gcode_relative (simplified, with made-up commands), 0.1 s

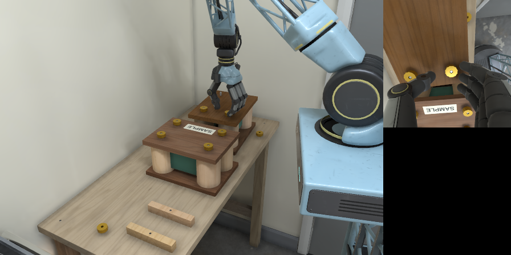R 426 -451 190, -1 0 -100, -92 40 1, 54, tips 0 -39 176, 30 37 178, 0 38 178, -30 37 178. Base. Camera 245 782 754, 23 -86 -47, -97 -24 -3

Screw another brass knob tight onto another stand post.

G91 G1 X-2.5 Y-0.3 Z-3.9 A0.0 B0.0 C1.0 S44.2
